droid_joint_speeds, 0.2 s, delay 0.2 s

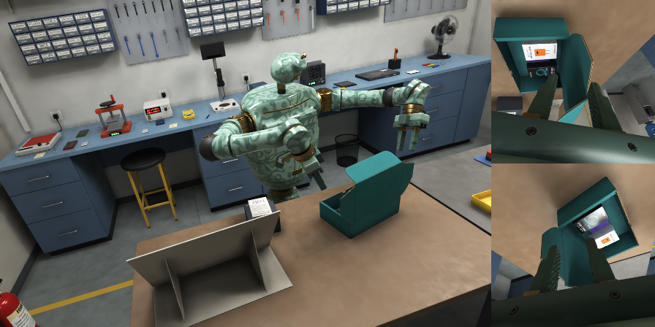R joints 112 47 -89 92 139 -95 8, 542 -190 235, 12 38 -92, -92 39 3, 34. L joints 95 47 -67 90 127 -94 -27, 575 184 245, 26 -49 -83, 94 -6 34, 40. Torso joints 315. Base. Camera 1195 -749 785, -80 37 -47, 48 87 -14

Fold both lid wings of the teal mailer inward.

[-0.14, -0.42, 0.13, -0.82, 0.15, -0.29, -0.69, 0.64, 0.05, -0.39, -0.13, -0.74, 0.31, -0.37, 0.01, 0.64, 0.000, 0.000, 0.000, 0.00]
